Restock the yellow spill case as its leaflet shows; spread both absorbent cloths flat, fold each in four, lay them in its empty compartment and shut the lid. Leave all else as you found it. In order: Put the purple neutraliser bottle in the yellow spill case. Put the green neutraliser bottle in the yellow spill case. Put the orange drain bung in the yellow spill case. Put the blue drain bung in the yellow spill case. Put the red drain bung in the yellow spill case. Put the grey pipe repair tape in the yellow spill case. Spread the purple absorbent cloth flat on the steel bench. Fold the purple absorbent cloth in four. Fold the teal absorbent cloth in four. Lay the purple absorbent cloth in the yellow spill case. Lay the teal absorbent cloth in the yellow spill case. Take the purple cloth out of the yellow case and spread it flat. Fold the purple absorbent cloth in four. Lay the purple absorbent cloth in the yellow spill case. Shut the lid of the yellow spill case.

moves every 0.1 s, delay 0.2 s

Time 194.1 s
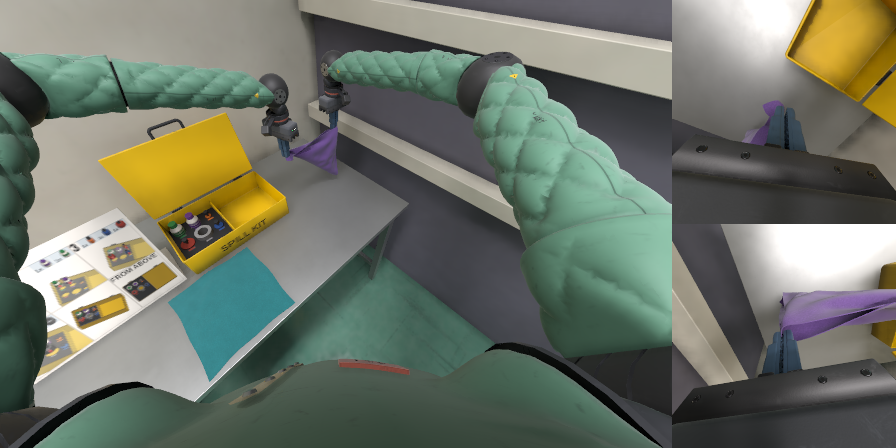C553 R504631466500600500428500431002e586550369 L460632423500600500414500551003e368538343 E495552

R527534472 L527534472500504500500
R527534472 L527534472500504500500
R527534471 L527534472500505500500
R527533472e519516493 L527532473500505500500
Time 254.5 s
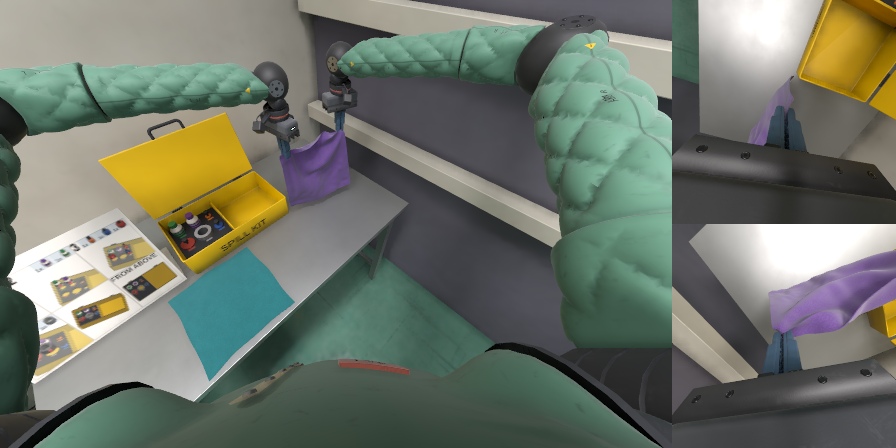C553 R504611451500600499413499451002e595534366 L459611411501600500421500562003e357541337 E495552

R484515541501488500500 L486515535501492500500
R487520534501489500500 L488519529501493500500
R491515525501492500500 L491514522501495500500
R497507512501496500500 L497506510
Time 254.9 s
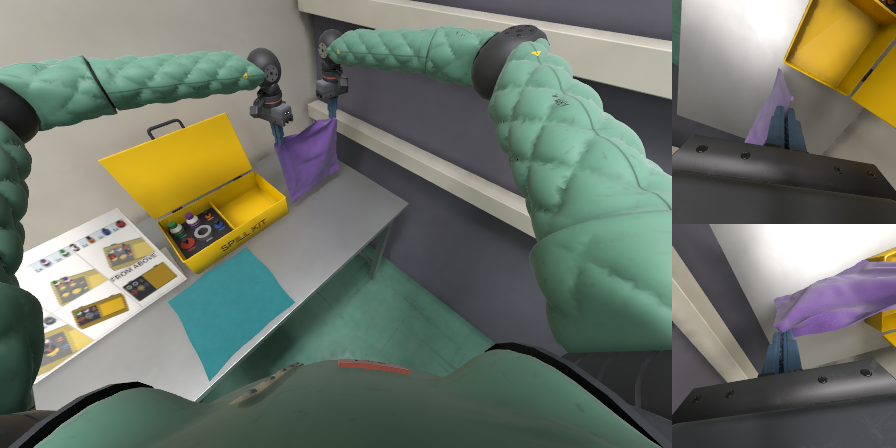C553 R497615471500600499424499435002e576542370 L452615428500600499414501551003e361544339 E495552

hold
R503498497 L502497498
hold
R501500500501500500500 L501499499500499500500
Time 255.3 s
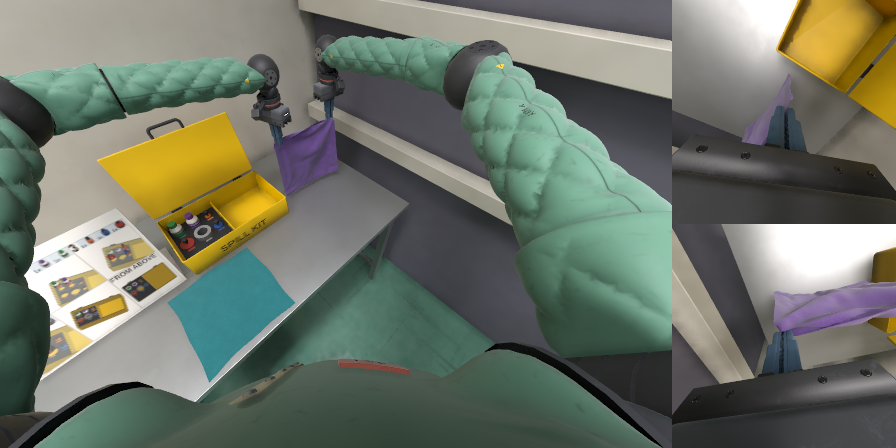C553 R496617474500600499426499433002e572544371 L451617431500600500413500550003e362545340 E495552

hold
L500500500
hold
hold
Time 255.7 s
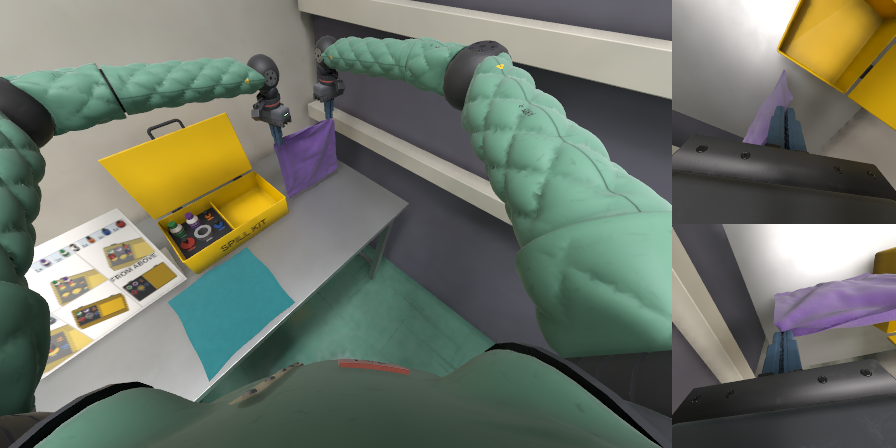C553 R496617475500600500426500433002e571544371 L451617431500600500413500549003e362545340 E495552

hold
hold
R501498498
hold
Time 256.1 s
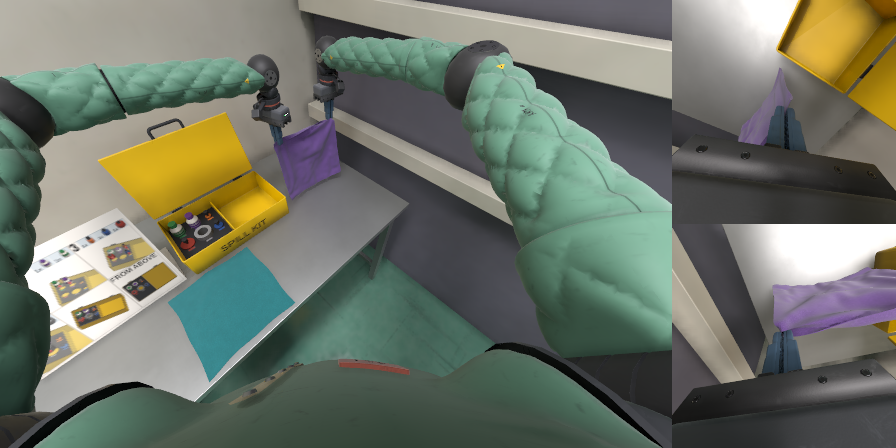C553 R496617475500600500426500433002e572544371 L451617431500600500413500549003e362545340 E495552

hold
hold
hold
hold
